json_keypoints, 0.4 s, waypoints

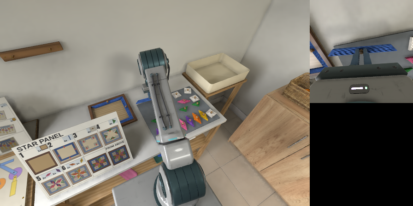R 649 -161 63, 1 0 -100, -10 -100 0, 11. Base. Camera -5 116 798, 60 -28 -75, -43 -90 0
{"arm": {"points": [648.0, -160.5, 183.0, 650.2, -145.1, 62.9, 647.2, -176.4, 63.0]}, "base": [0.0, 0.0, 0.000]}

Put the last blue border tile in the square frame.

{"arm": {"points": [654.1, -27.4, 194.5, 659.9, -19.2, 74.4, 648.5, -36.3, 74.5]}}
